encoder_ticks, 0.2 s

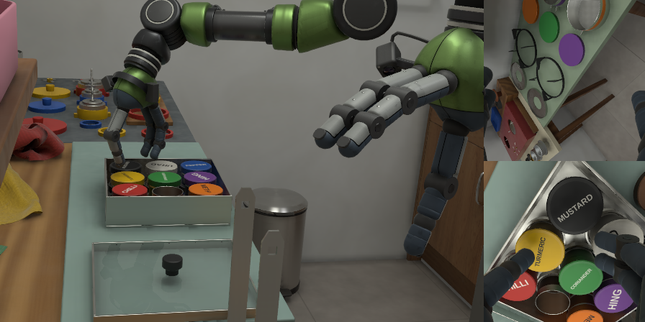R joints 24 5 82 38 -73 107, 506 -343 97, -1 0 -100, -74 -67 1, 57, tips 0 -37 145, 12 36 146, -12 36 146. L joints 26 -23 138 0 -110 0, 369 360 286, 62 31 -72, -65 -31 -69, 126, tips 0 75 145, 12 -74 147, -12 -74 147. Torso joints 826. Base. Camera 593 815 457, -22 -93 -30, -97 21 7
2324,2105,2979,2476,1218,3261,57,0,-37,145,12,36,146,-12,36,146,2340,1786,3614,2045,791,2049,126,0,75,145,12,-74,147,-12,-74,147,826,0,0,2048

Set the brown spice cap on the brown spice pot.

2416,2087,2994,2478,1223,3261,57,0,-37,145,12,37,146,-12,36,146,2340,1786,3614,2045,791,2049,126,0,75,145,12,-74,147,-12,-74,147,826,0,0,2048
